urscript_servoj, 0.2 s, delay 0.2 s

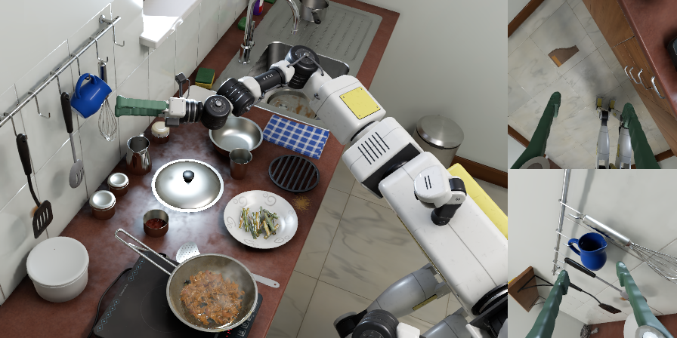R joints -9 113 53 100 -10 -42 -21, 811 -560 1281, 96 -25 10, -8 -62 -78, 96. L joints 169 31 -120 96 -84 37 146, 579 291 1031, -5 0 -100, 0 -100 0, 124. Torso joints 293. Camera 1079 616 2298, -36 -61 -71, -91 40 12
servoj([-0.1583, 1.9782, 0.9217, 1.7497, -0.1722, -0.7354, -0.3643]) # right
rq_move(58) # right
servoj([2.9517, 0.5463, -2.0944, 1.6742, -1.4597, 0.6544, 2.5548]) # left
rq_move(0) # left
set_torso([0.293])

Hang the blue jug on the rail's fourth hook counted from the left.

servoj([-0.0897, 1.9128, 0.9306, 1.9353, -0.2752, -0.8490, -0.3252]) # right
